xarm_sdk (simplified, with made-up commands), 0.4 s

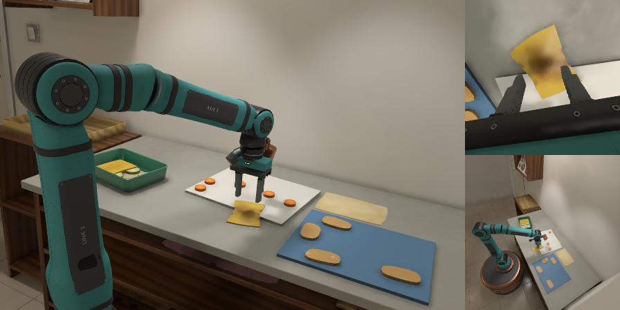R 504 -195 76, 0 0 -100, 10 100 0, 56. Camera -574 -574 600, 87 35 -33, 40 -92 7
arm.set_servo_cartesian([504.5, -195.0, 75.7, 179.9, 0.0, 174.4])
arm.set_gripper_position(430)

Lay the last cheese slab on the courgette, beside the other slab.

arm.set_servo_cartesian([501.8, -195.3, 42.6, 179.9, 0.0, 175.8])
arm.set_gripper_position(849)
